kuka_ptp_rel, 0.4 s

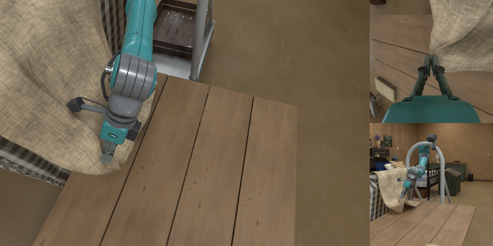R joints -19 68 32 -25 -79 -78, 1189 208 966, 46 -27 -84, -88 -19 -43, 4. Camera 1294 416 1463, -44 -9 -89, -27 96 4

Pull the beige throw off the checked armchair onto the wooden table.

PTP_REL {A1 -1.84, A2 2.58, A3 -0.39, A4 0.00, A5 1.24, A6 0.43}
GRIP(5.8)
